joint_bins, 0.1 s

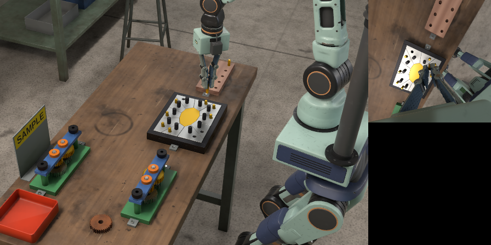R joints 10 7 14 126 -3 47 47, 388 19 124, 1 -1 -100, -65 -76 0, 8. Torso joints 347. Base. Camera -248 1374 1126, 37 -70 -62, -87 -49 3

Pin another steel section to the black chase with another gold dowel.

118 127 134 132 128 126 144 0 128 128 128 128
